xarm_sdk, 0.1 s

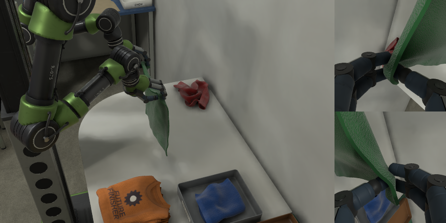R 356 -107 333, 76 8 -64, 65 -18 74, 0, tips 0 -4 141, 12 7 144, -12 7 144. L 355 110 335, 76 -8 -64, -65 -18 -74, 0, tips 0 3 140, 12 -7 144, -12 -6 144. Base. Camera 61 -1103 1152, 23 72 -65, 95 -30 0
right.set_servo_cartesian([355.8, -107.1, 333.2, 130.9, -10.6, 86.6])
right.set_gripper_position(0)
right.move_thumb(0.0, -4.1, 140.7)
right.move_index(11.5, 6.7, 143.8)
right.move_middle(-11.5, 6.6, 143.7)
left.set_servo_cartesian([355.3, 109.6, 335.0, -130.8, -10.8, -86.9])
left.set_gripper_position(0)
left.move_thumb(0.0, 3.0, 140.4)
left.move_index(11.5, -6.8, 143.9)
left.move_middle(-11.5, -5.5, 143.8)
base.move(0.0, 0.0, 0.0)

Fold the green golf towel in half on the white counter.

right.set_servo_cartesian([335.7, -107.5, 325.8, 132.5, -10.4, 86.6])
right.move_thumb(0.0, 15.7, 128.6)
right.move_index(11.5, -10.7, 135.1)
right.move_middle(-11.5, -9.3, 135.3)
left.set_servo_cartesian([334.5, 109.3, 327.6, -132.3, -10.8, -86.6])
left.set_gripper_position(1)
left.move_thumb(0.0, -15.7, 128.7)
left.move_index(11.5, 10.9, 134.6)
left.move_middle(-11.5, 11.0, 134.7)
